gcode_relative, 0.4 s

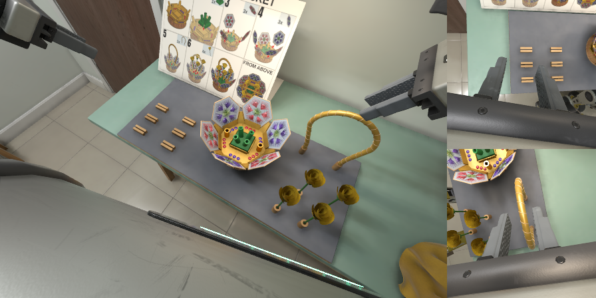R 418 -149 233, 10 45 -89, 98 -22 0, 30. L 371 412 256, 52 -25 -82, -43 -91 1, 40. Base. Head 19 60. Camera 103 22 504, 47 16 -87, 32 -95 0

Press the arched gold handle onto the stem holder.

T1 G91 G1 X0.3 Y2.3 Z-5.2 A-0.3 B0.2 C0.2 S30.3
T2 G91 G1 X-1.1 Y1.6 Z1.0
